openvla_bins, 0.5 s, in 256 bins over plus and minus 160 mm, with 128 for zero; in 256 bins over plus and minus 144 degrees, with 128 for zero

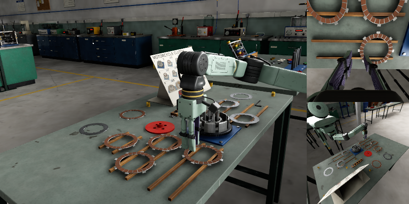R 122 124 816, 4 95 31, 62 -27 74, 33. Base. Camera 468, -4 -95 -31

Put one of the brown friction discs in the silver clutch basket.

131 143 137 128 128 128 69 128 128 128
